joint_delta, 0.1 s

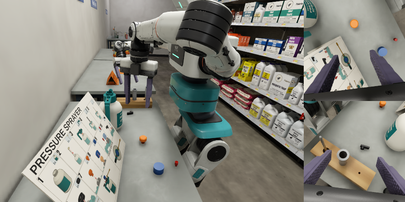R joints 77 80 -84 98 -53 88 -100, 347 -313 177, -25 59 -77, 90 43 3, 105. L joints 120 47 -105 128 -70 84 -39, 336 168 248, 1 -1 -100, -90 43 -1, 71. Torso joints 338. Base. Camera 399 787 536, -17 -90 -41, -98 16 6

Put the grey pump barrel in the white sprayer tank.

R510525508545464526511498 L500498500499500500500500 B500500500
